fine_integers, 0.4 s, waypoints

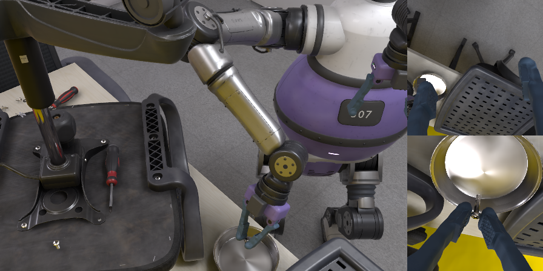R 542 -307 100, 31 -32 -89, 72 70 -1, 11. L 373 -52 342, 0 0 -100, 0 100 0, 100. Camera 1040 -377 895, -71 -4 -70, -6 100 1
54175,-30721,10016,10513,24932,-2568,1095,37290,-5204,34152,-15,-31408,16,10000

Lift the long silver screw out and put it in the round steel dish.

54169,-30561,8659,10497,24922,-2506,30,37274,-5191,34148,-16,-31405,16,10000
